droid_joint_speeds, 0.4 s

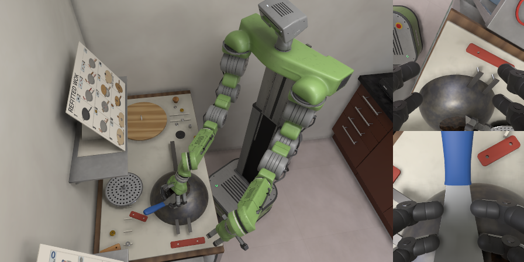R joints -28 9 60 34 15 -89 139, 653 46 123, 49 4 -87, 8 -100 0, 23, tips 18 -20 129, 18 19 130, -18 26 129, -18 -27 130. L joints 20 24 72 14 131 152 -80, 581 320 231, -1 -25 -97, 100 -3 0, 78, tips 18 47 147, 18 -47 147, -18 -47 147, -18 46 147. Torso joints 743. Base. Camera 912 538 1327, -40 -48 -78, -79 61 2

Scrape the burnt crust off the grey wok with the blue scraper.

[-0.13, -0.67, 0.42, 0.38, 0.03, -0.19, 0.18, 0.84, 0.000, 0.000, 0.000, 0.000, 0.000, 0.000, 0.000, 0.000, 0.000, 0.000, 0.000, 0.000, 0.00, 0.02, -0.03, 0.00, 0.01, -0.01, 0.01, 0.38, 0.000, 0.000, 0.000, 0.000, 0.000, 0.000, 0.000, 0.000, 0.000, 0.000, 0.000, 0.000, 0.000, 0.000, 0.000, 0.000]
